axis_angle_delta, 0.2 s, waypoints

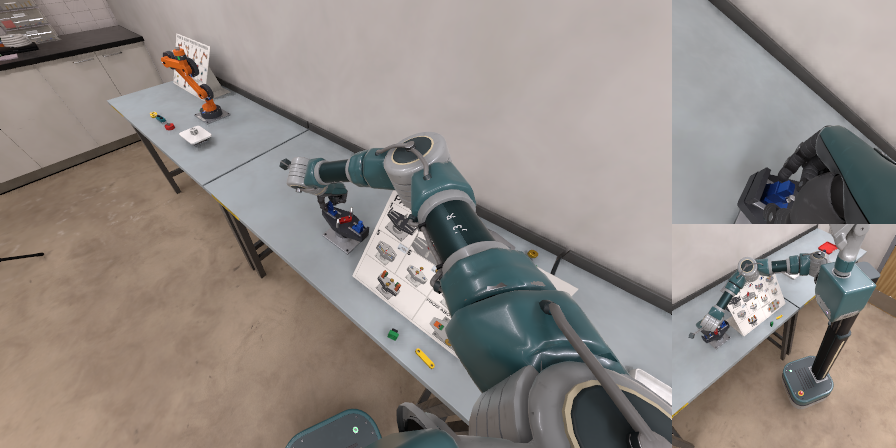R 685 -226 914, -2 -1 -100, 42 -91 0, 13, tips 16 26 124, 15 67 125, 7 42 71, -10 41 64, -22 40 57. Base. Camera 128 -31 1514, 60 -23 -76, -36 -93 0

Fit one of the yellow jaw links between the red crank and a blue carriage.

position: -0.1 0.0 -0.2; gripper: 1.4; thumb: 0.0 0.0 0.0; index: 0.0 -0.1 0.0; middle: 0.0 0.1 0.2; ring: 0.0 0.0 0.1; little: 0.1 0.0 0.0
base: 0.0 0.0 0.0
